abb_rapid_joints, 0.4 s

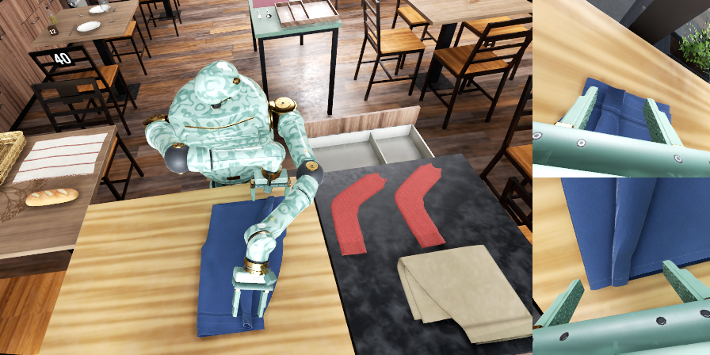R joints 127 -19 -98 81 -102 104 -115, 401 150 858, 0 -11 -99, 0 -99 11, 110. L joints 103 14 -83 59 78 -58 77, 807 44 858, 66 -29 -69, 1 -92 40, 64. Torso joints 146. Base. Camera 1152 144 1780, -68 0 -74, 10 99 -9
T_ROB_R: MoveAbsJ [127.3,-18.8,-97.8,81.5,-102.3,103.7,-115.2], vmax, fine, tool0;
T_ROB_R: g_MoveTo 110.0;
T_ROB_L: MoveAbsJ [103.3,13.7,-83.0,59.2,77.7,-57.9,77.1], vmax, fine, tool0;
T_ROB_L: g_MoveTo 64.5;
Set_torso [146.5];
Set_base [0.0,0.0,0.0];

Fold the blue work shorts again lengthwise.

T_ROB_R: MoveAbsJ [132.7,-12.6,-92.4,85.2,-101.3,107.8,-118.0], vmax, fine, tool0;
T_ROB_L: MoveAbsJ [109.6,14.8,-81.1,59.5,89.6,-72.3,74.2], vmax, fine, tool0;
Set_base [0.0,0.1,0.0];
